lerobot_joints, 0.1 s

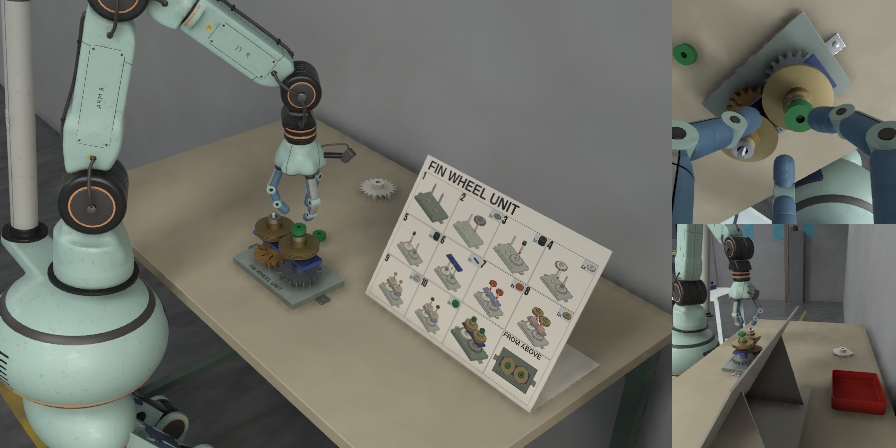R joints 29 0 122 6 51 127, 307 -166 1020, 0 1 -100, -93 -36 0, 41, tips 0 -28 146, 25 14 146, -25 15 146. Torso joints 254. Base. Camera -530 -1317 1883, 53 66 -54, 78 -62 1
{"j1.pos": 28.8, "j2.pos": -0.1, "j3.pos": 121.9, "j4.pos": 6.3, "j5.pos": 51.1, "j6.pos": 126.7, "grip.pos": 29, "thumb_x.pos": 0.0, "thumb_y.pos": -27.9, "thumb_z.pos": 146.1, "index_x.pos": 24.6, "index_y.pos": 14.5, "index_z.pos": 146.1, "middle_x.pos": -24.8, "middle_y.pos": 14.5, "middle_z.pos": 146.4, "t1.pos": 253.7, "forward.pos": 0.0, "left.pos": 0.0, "turn_left.pos": 0.0}

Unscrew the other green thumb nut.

{"j1.pos": 30.6, "j2.pos": -0.6, "j3.pos": 123.1, "j4.pos": 6.3, "j5.pos": 50.4, "j6.pos": 153.3, "grip.pos": 29, "thumb_x.pos": 0.0, "thumb_y.pos": -27.9, "thumb_z.pos": 146.1, "index_x.pos": 24.8, "index_y.pos": 14.5, "index_z.pos": 146.1, "middle_x.pos": -24.9, "middle_y.pos": 14.5, "middle_z.pos": 146.4, "t1.pos": 253.7, "forward.pos": 0.0, "left.pos": 0.1, "turn_left.pos": 0.0}
